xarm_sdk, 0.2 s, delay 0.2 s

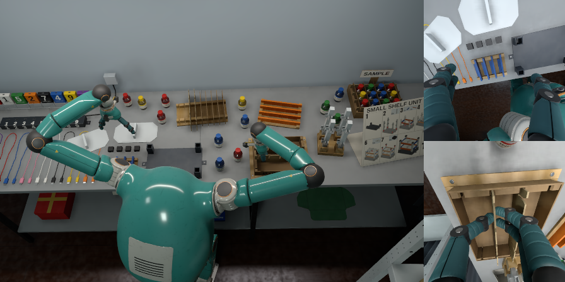R 415 -324 72, 12 -13 -98, 96 26 8, 0, tips 0 -7 145, 12 7 147, -12 8 146. L 294 326 249, 0 0 -100, 0 -100 0, 126, tips 0 75 145, 12 -74 147, -12 -74 147. Base. Camera -523 -407 1551, 54 19 -82, 26 -96 -5
right.set_servo_cartesian([414.6, -324.5, 71.8, 175.1, 8.8, 104.2])
right.set_gripper_position(0)
right.move_thumb(0.0, -7.4, 145.2)
right.move_index(11.5, 7.4, 146.7)
right.move_middle(-11.5, 7.8, 146.4)
left.set_servo_cartesian([294.3, 326.4, 248.5, -180.0, 0.0, 0.0])
left.set_gripper_position(850)
left.move_thumb(0.0, 75.1, 145.5)
left.move_index(11.5, -74.1, 146.5)
left.move_middle(-11.5, -74.1, 146.5)
base.move(0.0, 0.0, 0.0)

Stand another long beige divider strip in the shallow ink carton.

right.set_servo_cartesian([414.1, -324.6, 68.8, 175.2, 8.8, 104.3])
right.move_thumb(0.0, 3.7, 140.2)
right.move_index(11.5, -2.8, 142.4)
right.move_middle(-11.5, -2.5, 142.0)
base.move(0.0, -0.1, 0.0)
